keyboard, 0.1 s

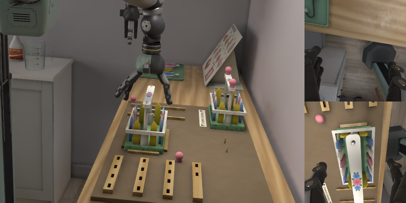R 17 451 1372, 0 100 0, -100 0 8, 123, tips 0 -69 147, 23 97 133, 0 72 148, -23 99 132. L -78 403 2100, 0 100 0, 2 0 -100, 126, tips 0 76 145, 23 -74 147, 0 -74 147, -23 -74 147. Base. Camera 631, 2 32 95, 100 -7 0

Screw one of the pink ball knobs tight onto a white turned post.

R> z3 index 0 1 0
